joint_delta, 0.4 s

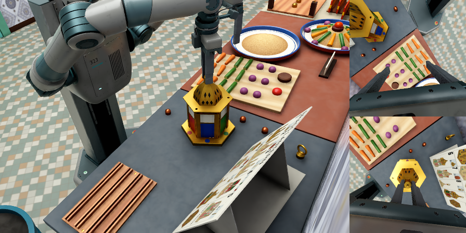R joints 133 -1 -113 68 -43 89 4, 593 73 231, 0 0 -100, 82 -58 0, 23. L joints 151 51 -124 105 -52 98 -64, 482 340 241, 0 0 -100, -94 34 0, 128. Torso joints 487. Base. Camera 1076 -572 794, -53 52 -67, 75 66 -8

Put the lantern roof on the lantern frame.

R493505497521493482509477 B500500500
